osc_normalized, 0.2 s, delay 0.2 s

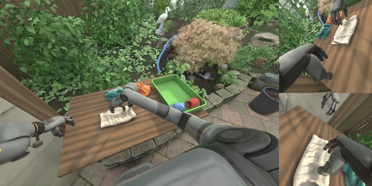R 528 -4 89, 0 0 -100, 27 96 0, 60, tips 17 8 123, 27 85 125, 6 85 125, -16 85 121. L 477 310 124, 1 0 -100, -78 62 -1, 50, tips 17 -13 123, 27 -80 125, 6 -80 125, -16 -80 121. Base. Camera 125 -26 679, 64 -23 -73, -33 -94 0

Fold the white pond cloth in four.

[0.005, 0.200, -0.076, 0.007, 0.000, 0.135, -0.25, 0.000, 0.000, 0.000, 0.000, 0.000, 0.000, 0.000, 0.000, 0.000, 0.000, 0.000, 0.000, -0.009, 0.008, -0.003, 0.001, 0.004, -0.014, -0.05, 0.000, 0.000, 0.000, 0.000, 0.000, 0.000, 0.000, 0.000, 0.000, 0.000, 0.000, 0.000, 0.000, 0.000, 0.000]
